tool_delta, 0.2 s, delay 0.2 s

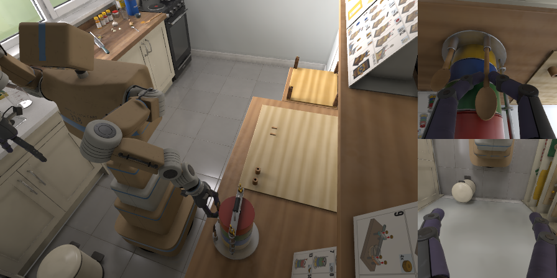R -648 564 484, 0 100 0, 95 0 -31, 126, tips 0 -74 146, 0 74 147. L -25 840 398, 44 89 -11, 24 0 97, 3, tips 0 9 145, 0 -11 146. Base. Camera 957, -5 74 67, 100 7 0

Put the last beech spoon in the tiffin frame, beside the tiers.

R500500500 L504501509500500500497t500488494i500520490 B500500500
